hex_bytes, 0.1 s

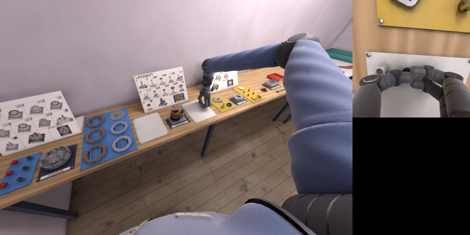R 233 667 807, 1 100 -3, 44 -3 -90, 0, tips 0 -7 152, 15 7 154, -15 8 155. Camera 1478, 0 71 71, 100 0 0

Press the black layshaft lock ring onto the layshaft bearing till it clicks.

800800800800800800FFF80079B85F800862844800854846
